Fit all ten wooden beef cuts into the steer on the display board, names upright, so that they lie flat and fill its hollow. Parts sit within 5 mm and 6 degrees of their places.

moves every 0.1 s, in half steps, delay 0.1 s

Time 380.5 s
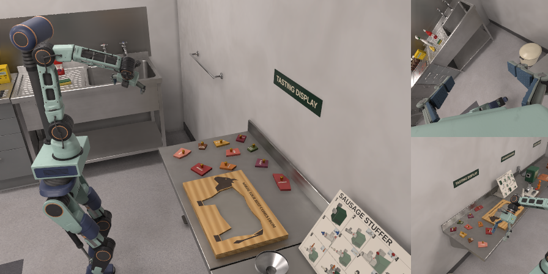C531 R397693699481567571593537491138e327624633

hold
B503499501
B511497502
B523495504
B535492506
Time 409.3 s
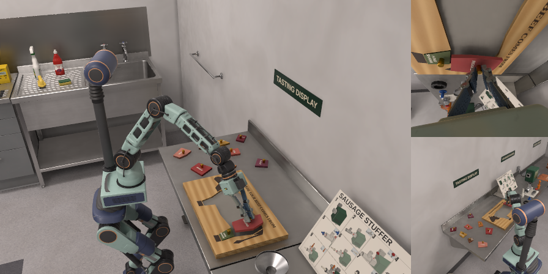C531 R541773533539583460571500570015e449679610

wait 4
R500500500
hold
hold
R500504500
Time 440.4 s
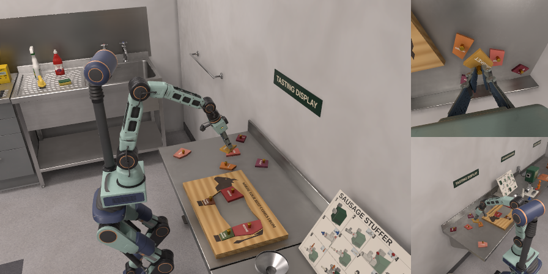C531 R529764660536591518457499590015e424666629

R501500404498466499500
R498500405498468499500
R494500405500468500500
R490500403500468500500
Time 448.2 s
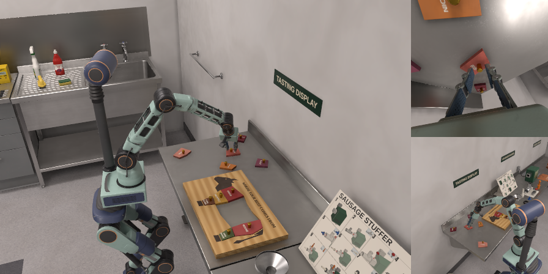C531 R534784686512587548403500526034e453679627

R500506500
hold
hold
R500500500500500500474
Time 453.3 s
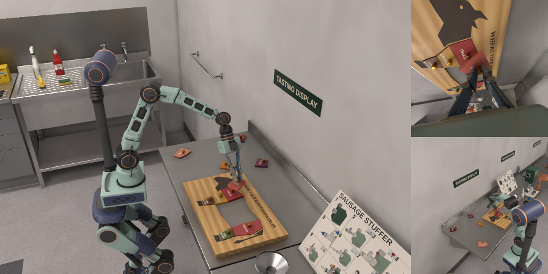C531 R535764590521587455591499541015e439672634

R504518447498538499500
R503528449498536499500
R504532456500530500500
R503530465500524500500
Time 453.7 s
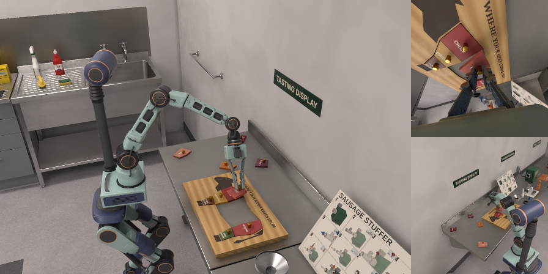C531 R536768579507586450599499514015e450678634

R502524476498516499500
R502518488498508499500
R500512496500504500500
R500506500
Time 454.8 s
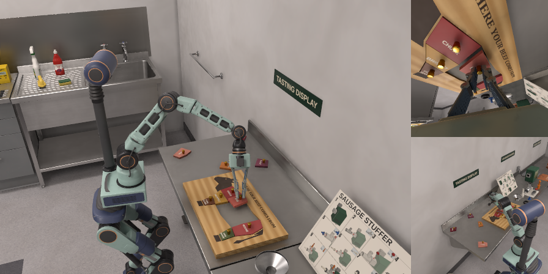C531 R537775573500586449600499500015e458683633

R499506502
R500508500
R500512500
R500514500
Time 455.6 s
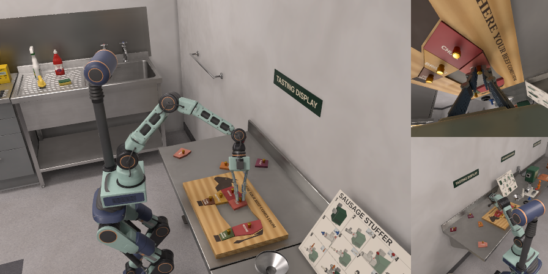C531 R537779574500586449600500500015e459684633

hold
R500500500
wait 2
R500500500501500498519
hold
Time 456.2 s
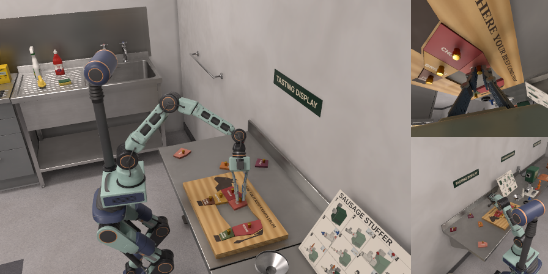C531 R537779574500586450600499500015e459685634

hold
hold
hold
hold
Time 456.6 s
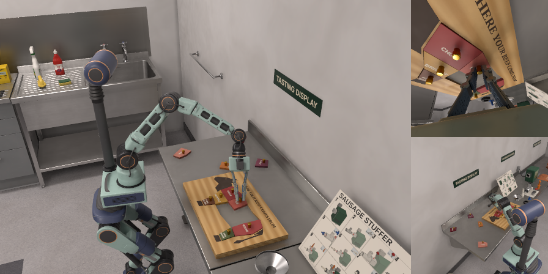C531 R537779574501586450600499500025e459684633

hold
hold
R500496500
R500488500
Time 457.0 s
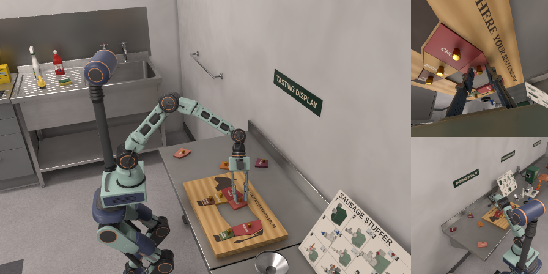C531 R537779574501586450600499500034e459684633

R499478502
R498466503500498500500
R496458511499490502500
R495456520500482500500
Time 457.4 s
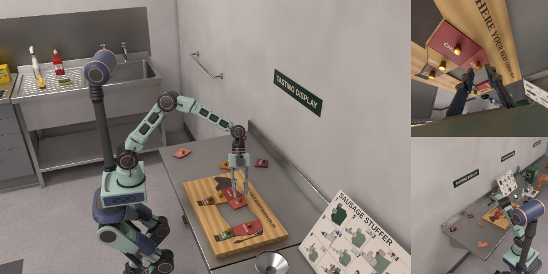C531 R537772575502586450600499503034e455682633

R493464533500476500500
R490474538500470500500
R488484542499466502500
R487492543499464502500
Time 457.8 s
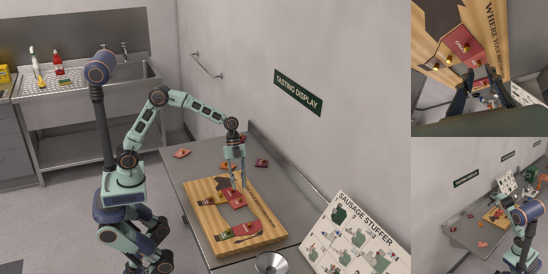C531 R534766583513586451597499525034e444674634

R489500544500466500500
R491502545502464501500
R489500544502464501500
R490500543500464500500
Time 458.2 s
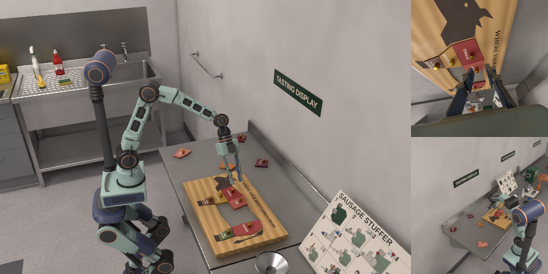C531 R532766593526586457586499551034e434669633

R490500543500464500500
R490500543500464500500
R490500543502464501500
R490500543502464501500
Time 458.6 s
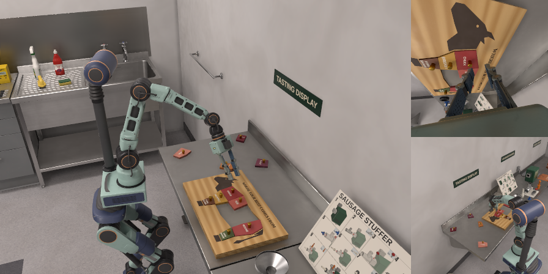C531 R530766603537586466569499573034e425666631

R490500543500466500500
R490500543500464500500
R492500543500464500500
R491500541502464501500
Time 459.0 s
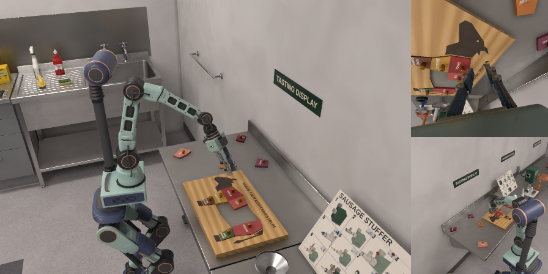C531 R528766612545586477547500589034e418664629

R490500543501464503500
R490500543500464500500
R492500543500464500500
R493500542500464500500
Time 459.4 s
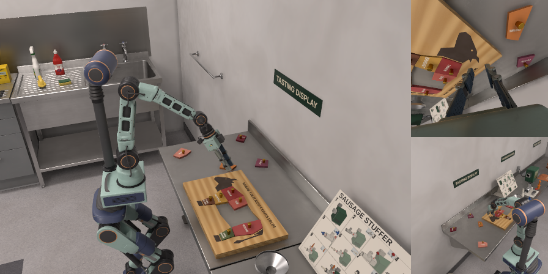C531 R526766621549586490521500598034e413664627

R492500543500462500500
R492500543502462501500
R493498542502464501500
R493500542500464500500
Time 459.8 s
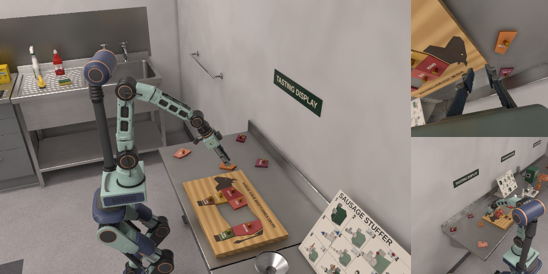C531 R524766631550586504493499600034e411663627

R493502544500462500500
R494504543500462500500
R494512543500462500500
R493522542500464500500
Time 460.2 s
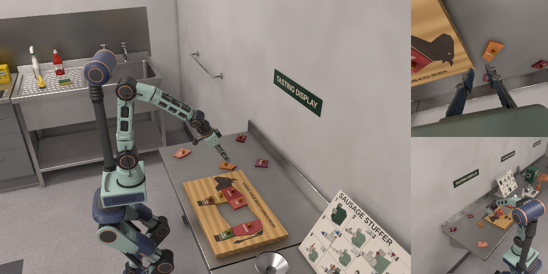C531 R522767640547586517466500594034e413663627

R493530542500464500500
R494532540500466500500
R496528532500472500500
R496522523500480500500
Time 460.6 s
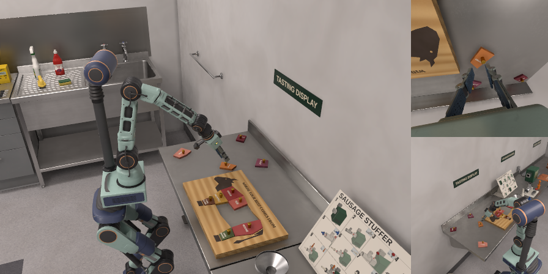C531 R521774648541587528444500583034e419664627

R498514515500488500500
R499510506500494500500
hold
hold
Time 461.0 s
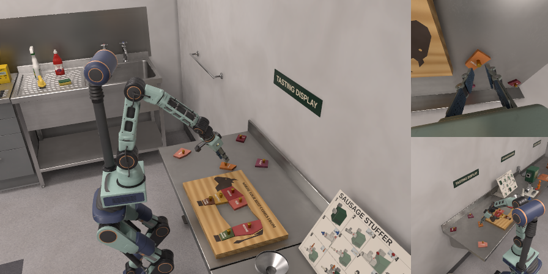C531 R521776650539587530439500579034e421665628

R500500500
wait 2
R505508503
R508518507
R509526508
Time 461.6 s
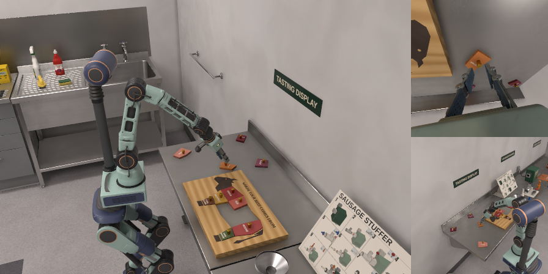C531 R522778651539587530439500579034e423665628

R509528508
R508526507
R503520502
R500514500
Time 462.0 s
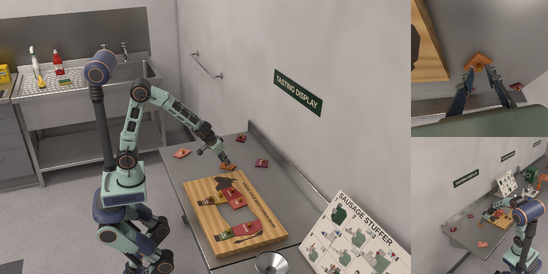C531 R523783652539587530439500579034e427667628

hold
R500502500
hold
R500500500500500500474
hold
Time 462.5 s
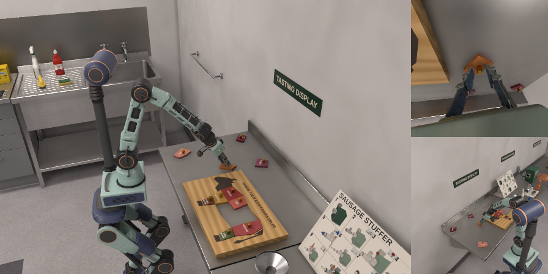C531 R523784652539587530439500579034e428667628

hold
hold
hold
hold
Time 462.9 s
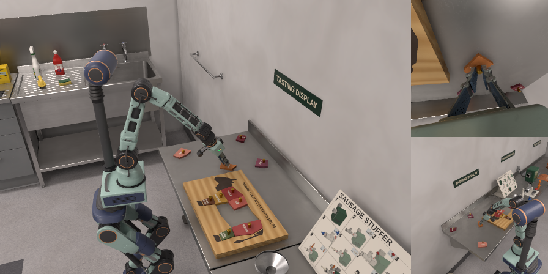C531 R523784652539587530439500579015e428667628

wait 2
R500490500
R500480500
R500464496500502500500
R501452489500506500500
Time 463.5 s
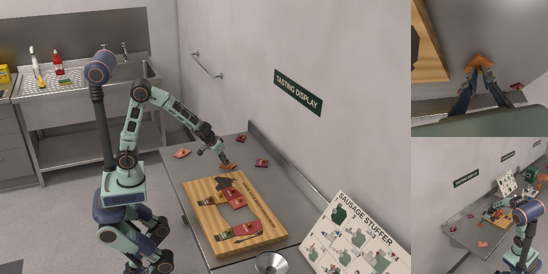C531 R523781652539587530439500579015e425666628

R503442479500514500500
R504440468500520500500
R506446457500528500500
R508458449500534500500
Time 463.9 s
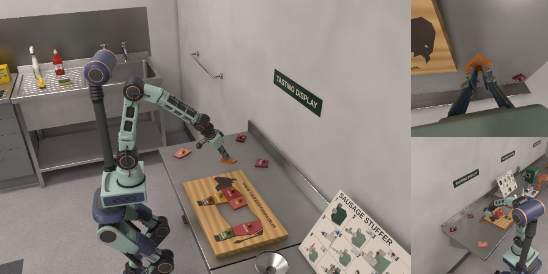C531 R524769647543587525449500586015e416664627

R510474446500538500500
R511490444500538500500
R511498444500538500500
R509500443500538500500
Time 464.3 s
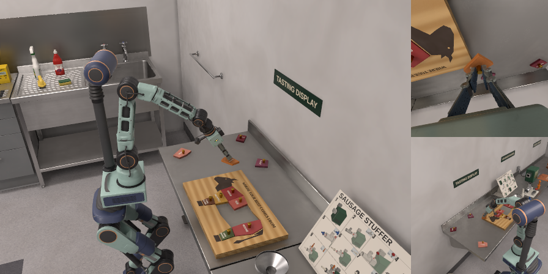C531 R526764635548587513475500597015e413664627

R510500441500538500500
R511500444500538500500
R511500444500538500500
R511500444500538500500
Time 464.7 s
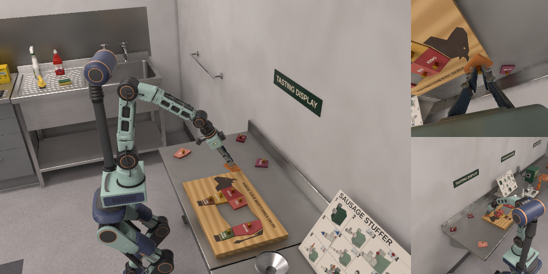C531 R528764624550587500500499600015e414664627

R512500442498540499500
R511500444498538499500
R511500444500538500500
R512500442500538500500
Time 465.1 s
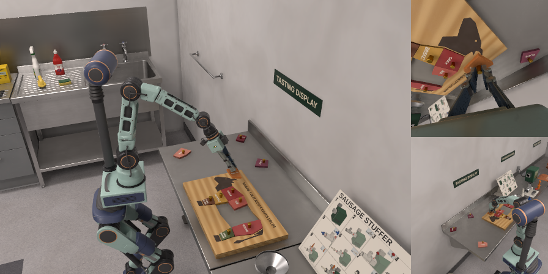C531 R531764610548586484532500595015e419665628

R512500445500538500500
R512498445500538500500
R512500445498538499500
R512500442498538499500
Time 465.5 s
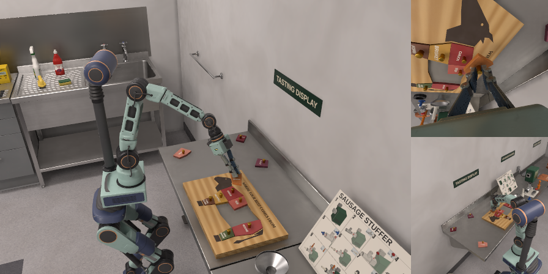C531 R534764597541587471558499582015e427667630

R513500443498538499500
R514500442500538500500
R514500442500538500500
R513500443500536500500
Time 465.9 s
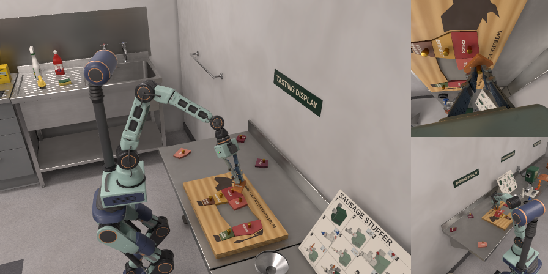C531 R537764585531587461579500561015e437671632

R513500443498536499500
R513500443498538499500
R513500443498538499500
R514500442498536499500
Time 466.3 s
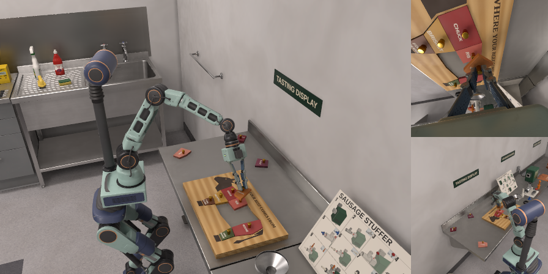C531 R539764572518586453593500536015e449677632

R514502442500536500500
R514508442500536500500
R514518442498538499500
R513528443498536499500
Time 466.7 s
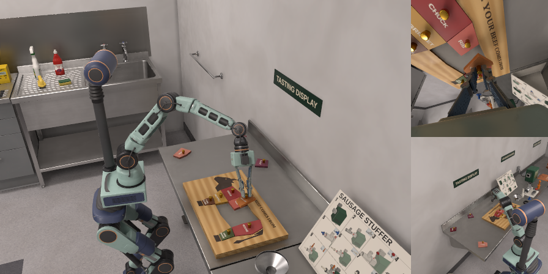C531 R543765559504586450600500508015e463688629

R511532451498530499500
R510530462499522497500
R507524474498514499500
R503518486500508500500
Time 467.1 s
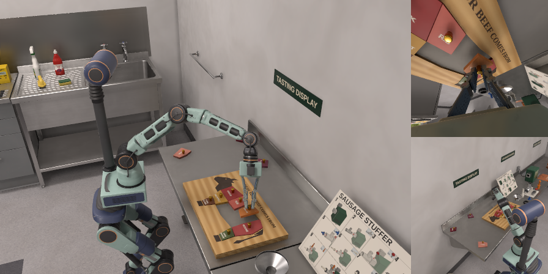C531 R545772549494586450599500487015e472698623

R501512494
R499506497
R499502502
hold
